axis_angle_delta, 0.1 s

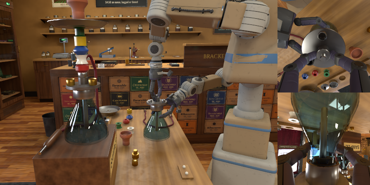R 403 140 120, 44 77 -46, -86 50 0, 49, tips 0 -34 146, 0 32 146. L 409 143 209, -1 -1 -100, 5 100 -1, 22, tips 0 19 145, 0 -20 146. Base. Camera -4 1048 462, 48 -85 -22, -87 -49 -1

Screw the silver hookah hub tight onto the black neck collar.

right position: -0.1 0.0 -0.2; rotation: -0.84 0.53 0.12 0.2; gripper: 3.4; thumb: 0.0 2.8 -0.8; index: 0.0 -4.0 -1.6
left position: -0.1 0.0 -0.3; rotation: 0.19 -0.93 -0.30 0.1; gripper: 0.7; thumb: 0.0 -3.5 -2.1; index: 0.0 5.0 -3.5
base: 0.0 0.0 0.0
